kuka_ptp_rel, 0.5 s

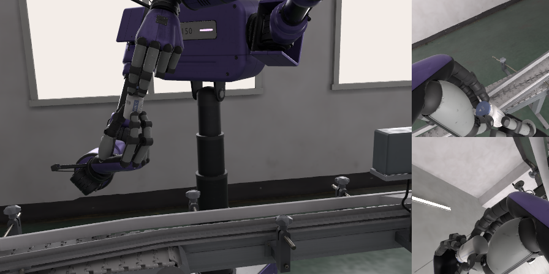R joints 26 -1 -36 69 142 -66 59, 659 158 1182, -16 30 94, 11 95 -29, 37, tips 25 50 218, 43 113 219, 10 114 220, -18 75 98, -39 74 89. L joints 112 39 -93 128 74 -98 135, 645 183 1269, 14 -28 -95, -74 -67 9, 30, tips 26 -54 218, 41 -111 219, 11 -110 219, -17 -75 98, -38 -73 89. Torso joints 584. Camera 1556 1074 1391, -79 -57 -22, -57 82 -3

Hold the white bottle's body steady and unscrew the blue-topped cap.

R: PTP_REL {A1 0.05, A2 -0.07, A3 -0.01, A4 -0.18, A5 -0.02, A6 -0.04, A7 -0.06}
R: GRIP(22.1)
L: PTP_REL {A1 10.49, A2 -10.20, A3 -12.61, A4 -14.98, A5 25.53, A6 -0.38, A7 29.49}
L: GRIP(15.7)
